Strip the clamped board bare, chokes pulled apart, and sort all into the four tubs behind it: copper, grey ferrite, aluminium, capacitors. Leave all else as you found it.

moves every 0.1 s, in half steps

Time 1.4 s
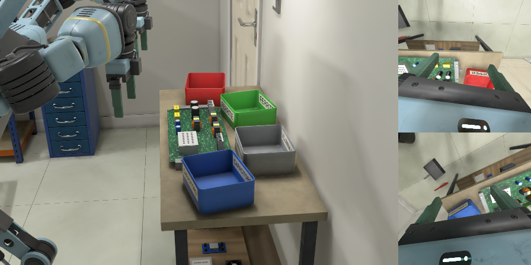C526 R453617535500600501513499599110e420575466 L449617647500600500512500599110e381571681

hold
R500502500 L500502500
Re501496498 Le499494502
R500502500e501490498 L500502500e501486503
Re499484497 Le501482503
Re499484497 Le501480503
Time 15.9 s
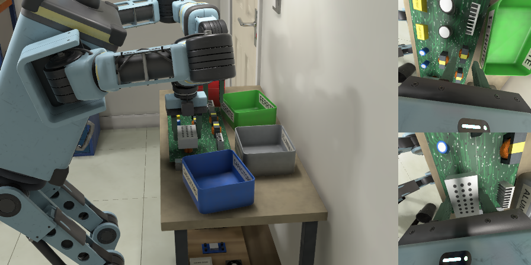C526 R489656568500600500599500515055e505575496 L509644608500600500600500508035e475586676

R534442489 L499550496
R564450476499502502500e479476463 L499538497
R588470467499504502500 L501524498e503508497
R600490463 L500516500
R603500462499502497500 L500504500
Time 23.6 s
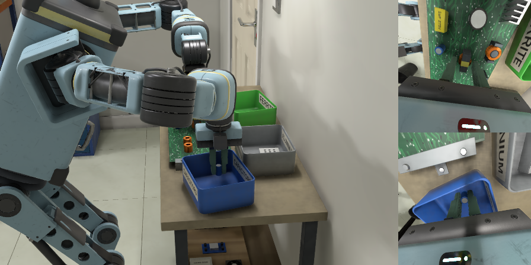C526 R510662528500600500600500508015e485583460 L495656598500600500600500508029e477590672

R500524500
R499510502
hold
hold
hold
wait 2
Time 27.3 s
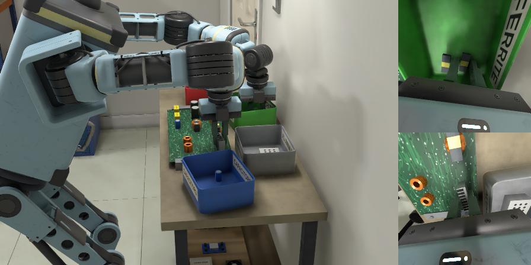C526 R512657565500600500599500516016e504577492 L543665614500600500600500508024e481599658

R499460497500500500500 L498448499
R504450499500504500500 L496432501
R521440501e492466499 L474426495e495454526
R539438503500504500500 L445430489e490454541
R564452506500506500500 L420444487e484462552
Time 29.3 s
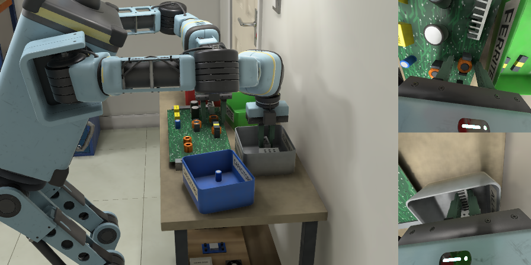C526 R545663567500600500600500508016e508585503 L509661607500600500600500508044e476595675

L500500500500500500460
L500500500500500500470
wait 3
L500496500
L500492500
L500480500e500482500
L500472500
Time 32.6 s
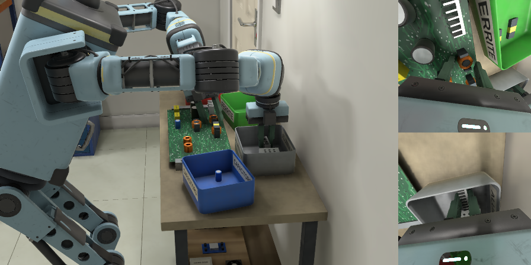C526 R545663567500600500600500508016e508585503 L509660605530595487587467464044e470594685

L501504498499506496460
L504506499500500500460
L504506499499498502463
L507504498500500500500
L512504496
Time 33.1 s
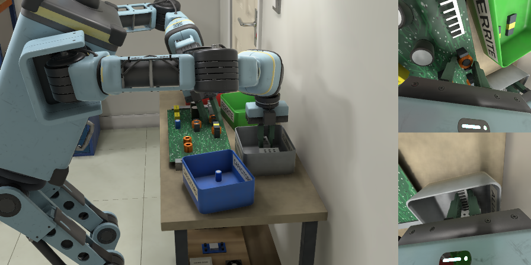C526 R545663567500600500600500508016e508585503 L509660605532593485585464461036e470594686

L515504495
L517502493
L519500494503502503500
L517498493506502508500
L517494495507502509500
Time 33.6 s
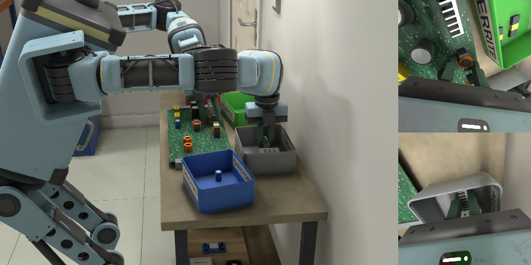C526 R545663567500600500600500508016e508585503 L509660605527595487587470461035e472593683

L517490495506504506500
L517488493504504501500
hold
hold
hold
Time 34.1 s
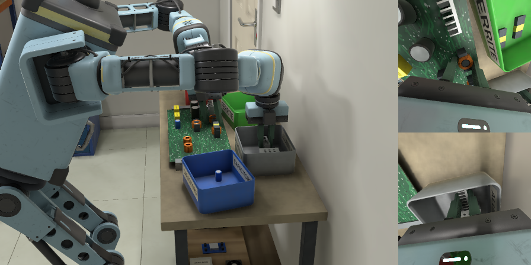C526 R545663567500600500600500508016e508585503 L509661605519598491589479460033e473593681

hold
L510492497499504491512
L503496499498502493500
L499500502500492500500e499492502
L498502506502480507500
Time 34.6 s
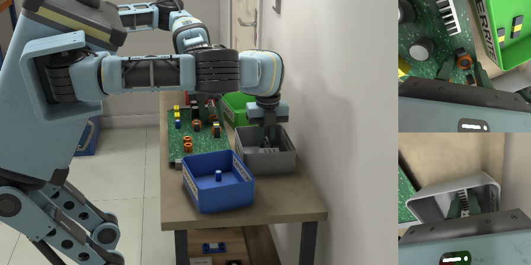C526 R545663566500600500600500508016e508585503 L509660605520597491589478461045e473592681

L501500504502474511500
L501502504502474511500
L501502504502474511500
L499500504502472513500
L499500504502472513500
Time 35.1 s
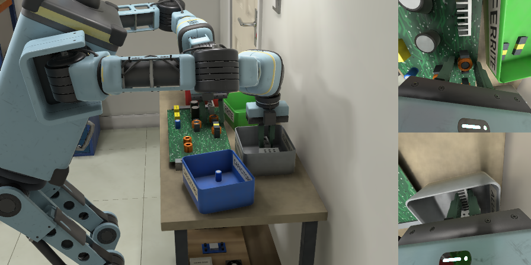C526 R545663567500600500600500508016e508585503 L509661606510599497598490486045e475592678

L499500504502474511500
L501500504504474512500
L501502504502474511500
L499502502502484507500
hold
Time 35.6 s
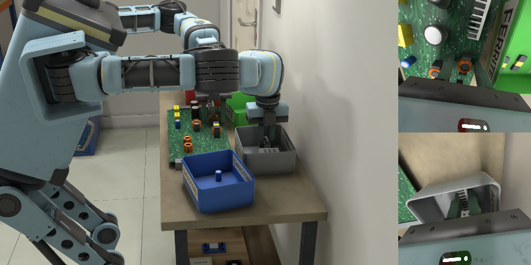C526 R545663567500600500600500508016e508585503 L509661607500600500600500508045e476593675

L500500500500500500500
L500500500500500500460
L500500500500500500460
L502500501500500500460
L502500501500500500470
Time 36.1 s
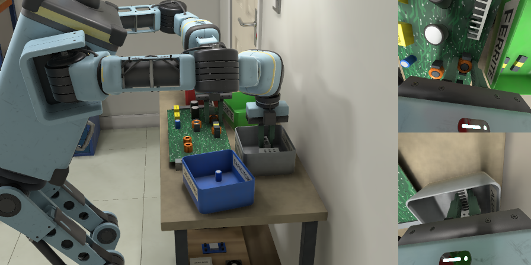C526 R545663567500600500600500508016e508585503 L509661607500600500600500508028e476593675

hold
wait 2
L500496500
L500492500e503488499
L500484500
L498480499
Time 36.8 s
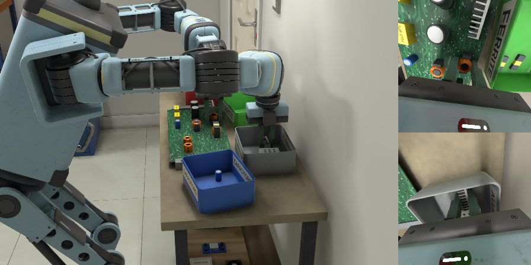C526 R545663567500600500600500508016e508585503 L509658607500600500600500508028e476592675

L500484500
L500494500
hold
hold
R500502500500500500510 L500488500
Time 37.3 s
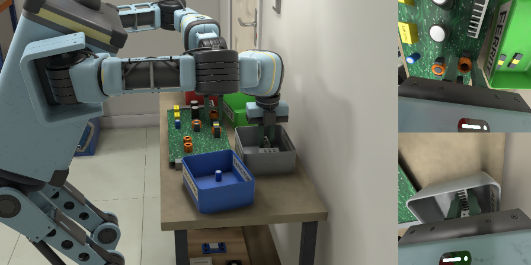C526 R545663567500600500600500508016e508585503 L509657607500600500600500508028e476591675

R500498500500500500509 L500472500
R500486500 L500452506
R500468500e498480499 L500442519
R500448500e496468499 L495450549
R499432504e494462498 L490468581
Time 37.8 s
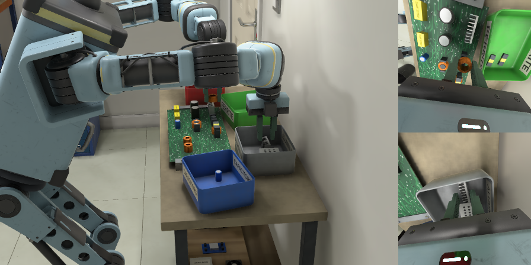C526 R545654566500600500600500508025e508581502 L508645615500600500600500508028e473585680

R482426521 L487488602
R463432540 L487502608
R446456557 L485508607
R435478570500500500521 L487508610e434500572
R429492575 L487508610
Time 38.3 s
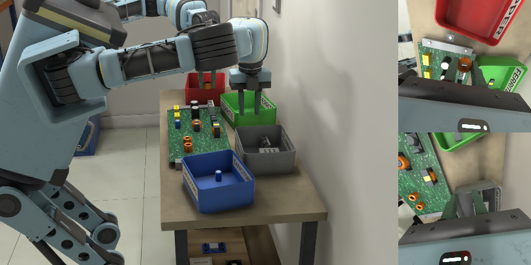C526 R532642580500600500600500508040e507573507 L504645644500600500600500508028e457585701

R427496576 L487508608
R427498574e501488558 L487518604
R429498575e498484567 L489530598
R429498575 L492554571
R429498575 L495574538
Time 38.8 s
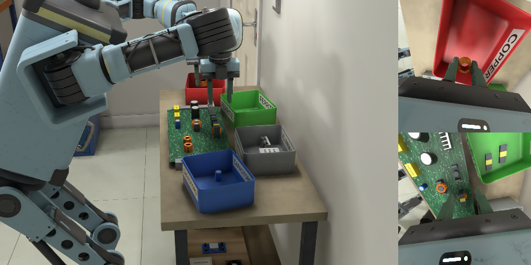C526 R511641601500600500600500508046e507569524 L501655668500600500600500508028e440589714

R429500575 L498572516
R429504575 L501556504e503514499
R437522565 L501538498e503508499
R447542553 L499522497
R470558532 L501510498
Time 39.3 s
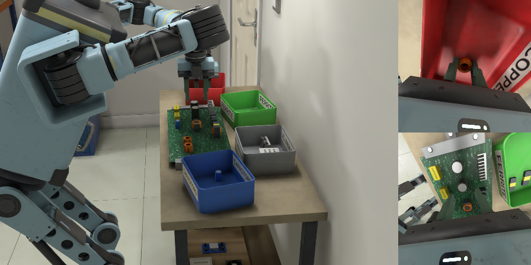C526 R494648618500600500600500508046e504571543 L500667669500600500600500508028e440595714

R490564511
R499552502 L500500500
R500534500
R500518500
R501510498
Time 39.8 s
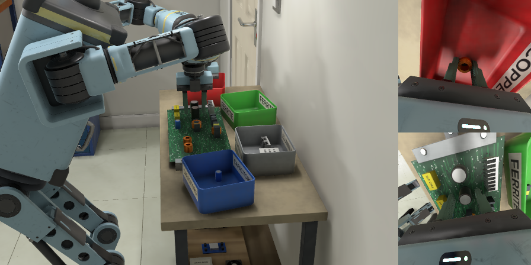C526 R494658618500600500600500508046e504578546 L501667669500600500600500508028e440595714

R501504498
hold
R500500500500500500460
R500500500500500500460
R500500500500500500460
R500500500500500500470
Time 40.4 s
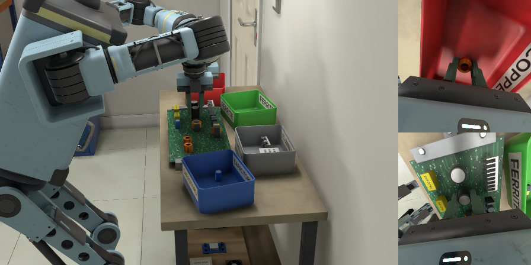C526 R494658618500600500600500508026e504578546 L501667669500600500600500508028e440595714

hold
hold
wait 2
R498492499 L500500500500500500510
R498484499 L500496500500500500509
R498476499 L500484500
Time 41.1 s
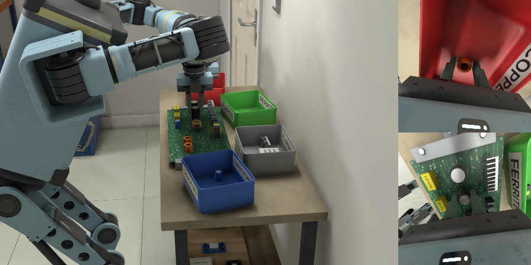C526 R494658618500600500600500508025e504578546 L501667669500600500600500508038e440595714

R499470497 L498468499
R503466486e499472485 L500450500e497490501
R506456470 L501434496e497472501
R511458440 L497426473e508462494
R514470414 L492432444e522470486
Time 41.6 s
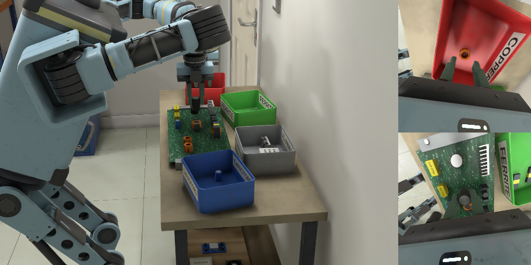C526 R495648614500600500600500508025e505570538 L501654669500600500600500508037e440589714

R517482398 L491458418e538482475
R519488392 L489480405500500500505e551488465
R517492392 L487494398e554490460
R517494392 L486500395e560492451
R517494392 L486502395e562498444
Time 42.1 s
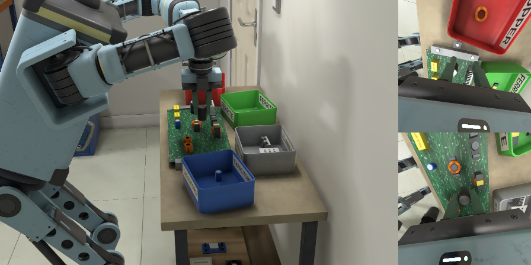C526 R500644582500600501600500508025e505566508 L498646642501600500600499508037e454585704

R517494392 L485502397e559498442
R518492390 L485500397e557494435
R520490390 L487500398
R517492392 L487502398
R517494392 L485502397
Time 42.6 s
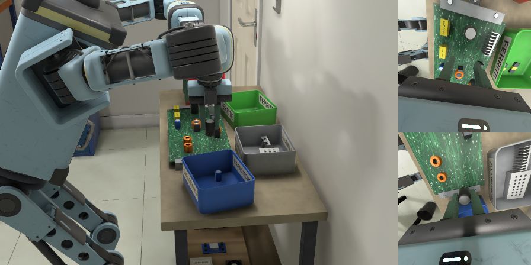C526 R506642552500600501600500508025e496568478 L494646613500600501600500508042e470584686

R519492392 L485500397e545498414
R516496393e433524413 L487500398e540494410
R516510395e434530424 L487500398e533496406
R514528405e440534436 L487502398
R509560438 L487520404
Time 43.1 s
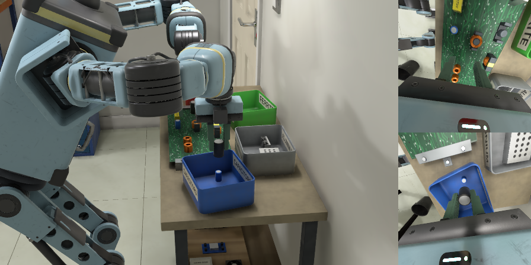C526 R510644524500600501600500508025e478576454 L491646585500600501600500508042e480584660

R504578476 L489534418
R501574496 L495550449
R500558500 L498558480
R500538500e508520503 L499550496
R499522502e504516499 L498534499
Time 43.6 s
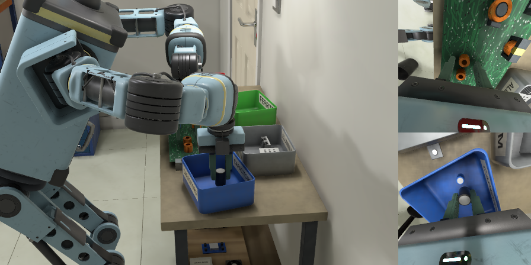C526 R511660520500600500600500508025e479583454 L489658573500600501600500508042e483592648

R499510502e502512501 L500520500e500504500
L500510500
hold
hold
L500500500500500500460
